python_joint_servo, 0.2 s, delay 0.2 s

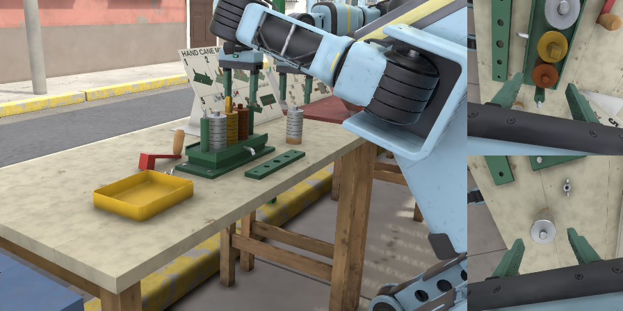R joints 146 51 -109 112 105 -85 -29, 478 -248 939, 0 1 -100, 100 -6 0, 70. L joints 139 0 -100 68 -70 88 -28, 546 -44 968, 0 0 -100, 100 -6 0, 70. Torso joints 346. Base. Camera -100 1039 1201, 50 -81 -30, -85 -53 1
right.servo_j([2.548, 0.889, -1.899, 1.947, 1.830, -1.482, -0.513])
right.gripper.move(0.070)
left.servo_j([2.433, 0.008, -1.745, 1.186, -1.215, 1.533, -0.487])
left.gripper.move(0.070)
torso.move(0.346)
base.move(0.000, 0.000, 0.000)

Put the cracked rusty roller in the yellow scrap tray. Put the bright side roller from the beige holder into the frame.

right.servo_j([2.494, 0.895, -1.953, 1.986, 1.746, -1.404, -0.483])
left.servo_j([2.372, 0.012, -1.779, 1.218, -1.260, 1.470, -0.467])
